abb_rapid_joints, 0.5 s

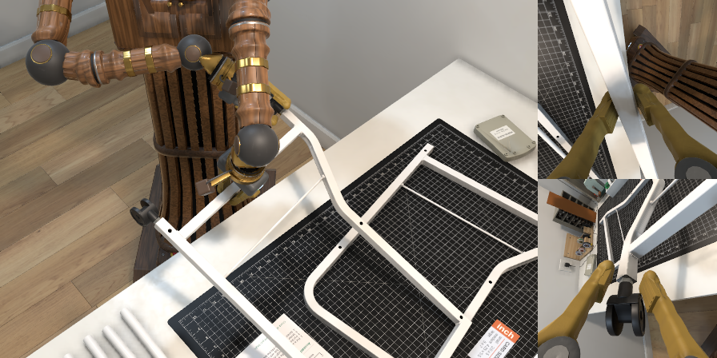R joints 64 5 92 106 30 44 109, 358 237 999, 25 84 -49, 19 -54 -82, 33. L joints 110 -11 -16 55 36 -75 130, 558 155 965, -27 -26 -93, -55 -75 37, 16. Torso joints 457. Camera 1299 251 1878, -65 -2 -76, -5 100 1
T_ROB_R: MoveAbsJ [63.8,4.7,92.0,106.5,30.3,44.1,109.1], vmax, fine, tool0;
T_ROB_R: g_MoveTo 32.5;
T_ROB_L: MoveAbsJ [109.8,-11.3,-16.3,55.1,36.2,-74.9,129.9], vmax, fine, tool0;
T_ROB_L: g_MoveTo 16.4;
Set_torso [457.4];

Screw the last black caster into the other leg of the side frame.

T_ROB_R: MoveAbsJ [63.6,4.7,91.9,106.5,30.3,44.0,109.2], vmax, fine, tool0;
T_ROB_R: g_MoveTo 21.2;
T_ROB_L: MoveAbsJ [109.9,-11.3,-16.3,55.3,36.2,-75.1,129.9], vmax, fine, tool0;
T_ROB_L: g_MoveTo 0.2;
